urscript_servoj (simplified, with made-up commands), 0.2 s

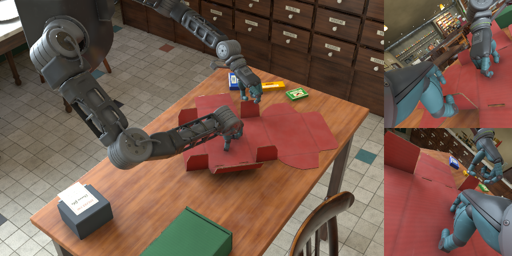R joints 41 27 -69 81 71 -48 -39, 492 -10 799, 1 1 -100, 19 98 1, 29, tips 16 16 107, 16 78 108, 6 44 74, -10 40 66. L joints 32 48 -59 95 72 -21 -22, 557 142 871, 24 -26 -93, -63 69 -35, 19, tips 20 -26 102, 16 -77 107, 6 -44 74, -10 -40 66. Torso joints 425. Base. Camera 598 -1230 1914, -15 75 -65, 99 16 -5
right: servoj([0.7144, 0.4639, -1.2071, 1.4213, 1.2342, -0.8313, -0.6823])
right: rq_move(177)
right: set_thumb([0.016, 0.016, 0.107])
right: set_index([0.016, 0.078, 0.108])
right: set_middle([0.006, 0.044, 0.074])
right: set_ring([-0.010, 0.040, 0.066])
left: servoj([0.5597, 0.8458, -1.0225, 1.6571, 1.2611, -0.3687, -0.3815])
left: rq_move(204)
left: set_thumb([0.020, -0.026, 0.102])
left: set_index([0.016, -0.077, 0.107])
left: set_middle([0.006, -0.044, 0.074])
left: set_ring([-0.010, -0.040, 0.066])
set_torso([0.425])
set_base([0.000, 0.000, 0.0000])

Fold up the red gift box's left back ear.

right: servoj([0.6931, 0.4568, -1.2138, 1.4026, 1.2442, -0.8121, -0.7043])
right: rq_move(197)
right: set_thumb([0.017, 0.022, 0.106])
right: set_index([0.017, 0.071, 0.106])
right: set_middle([0.006, 0.044, 0.071])
right: set_ring([-0.010, 0.040, 0.063])
left: servoj([0.5607, 0.7194, -1.0198, 1.5844, 1.0809, -0.4138, -0.2589])
left: rq_move(187)
left: set_thumb([0.020, -0.018, 0.105])
left: set_index([0.016, -0.076, 0.108])
set_torso([0.423])
set_base([0.000, 0.000, -0.0005])
